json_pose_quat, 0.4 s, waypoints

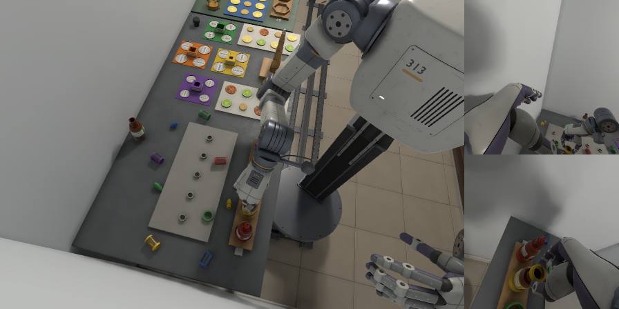R 434 -148 139, -4 1 -100, 98 20 -4, 17, tips 15 24 124, 15 68 125, 6 45 62, -10 43 56, -21 42 51. L 425 113 413, -9 -85 -52, -85 34 -41, 96, tips 15 11 123, 21 -104 125, 4 -104 125, -13 -105 122, -28 -103 103. Base. Camera 662 -72 860, -37 -27 -89, -67 74 5
{"right": {"position": [0.434, -0.148, 0.139], "rotation": [0.019, -0.633, -0.774, 0.007], "gripper": 0.017, "thumb": [0.015, 0.024, 0.124], "index": [0.015, 0.068, 0.125], "middle": [0.006, 0.045, 0.062], "ring": [-0.010, 0.043, 0.056], "little": [-0.021, 0.042, 0.051]}, "left": {"position": [0.425, 0.113, 0.413], "rotation": [0.271, 0.405, -0.772, 0.410], "gripper": 0.096, "thumb": [0.015, 0.011, 0.123], "index": [0.021, -0.104, 0.125], "middle": [0.004, -0.104, 0.125], "ring": [-0.013, -0.105, 0.122], "little": [-0.028, -0.103, 0.103]}, "base": [0.000, 0.000, 0.000]}

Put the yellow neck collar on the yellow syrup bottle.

{"right": {"position": [0.433, -0.149, 0.132], "gripper": 0.002, "thumb": [0.016, 0.036, 0.122], "index": [0.017, 0.056, 0.122]}, "left": {"position": [0.425, 0.113, 0.414], "index": [0.021, -0.103, 0.125], "middle": [0.004, -0.105, 0.125]}}
